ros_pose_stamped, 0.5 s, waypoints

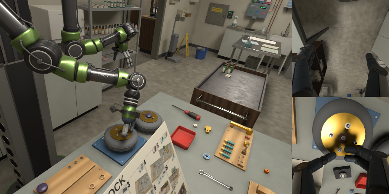R 529 69 81, 1 2 -100, -29 96 1, 17, tips 0 -18 129, 12 17 130, -12 16 130. L 167 551 193, 4 13 -99, -98 17 -1, 126, tips 0 75 145, 12 -74 147, -12 -74 147. Base. Camera 837 -486 648, -35 79 -50, 88 46 12
right_pose: {position: {x: 0.5292, y: 0.0692, z: 0.0809}, orientation: {x: -0.146, y: 0.989, z: 0.008, w: 0.004}}
right_gripper: {position: 0.0168}
right_thumb: {thumb_x: 0.0000, thumb_y: -0.0176, thumb_z: 0.1294}
right_index: {index_x: 0.0115, index_y: 0.0169, index_z: 0.1303}
right_middle: {middle_x: -0.0115, middle_y: 0.0158, middle_z: 0.1302}
left_pose: {position: {x: 0.1669, y: 0.5508, z: 0.1930}, orientation: {x: -0.642, y: 0.764, z: 0.039, w: 0.056}}
left_gripper: {position: 0.1261}
left_thumb: {thumb_x: 0.0000, thumb_y: 0.0752, thumb_z: 0.1454}
left_index: {index_x: 0.0115, index_y: -0.0741, index_z: 0.1465}
left_middle: {middle_x: -0.0115, middle_y: -0.0741, middle_z: 0.1465}
base: {forward: 0.0000, left: 0.0000, turn_left: 0.000}

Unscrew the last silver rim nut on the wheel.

right_pose: {position: {x: 0.5293, y: 0.0618, z: 0.0813}, orientation: {x: 0.484, y: 0.875, z: 0.023, w: 0.009}}
right_gripper: {position: 0.0171}
right_thumb: {thumb_x: 0.0000, thumb_y: -0.0177, thumb_z: 0.1295}
right_index: {index_x: 0.0115, index_y: 0.0172, index_z: 0.1302}
left_pose: {position: {x: 0.1667, y: 0.5505, z: 0.1931}, orientation: {x: -0.642, y: 0.764, z: 0.039, w: 0.057}}
base: {forward: -0.0002, left: -0.0001, turn_left: 0.000}
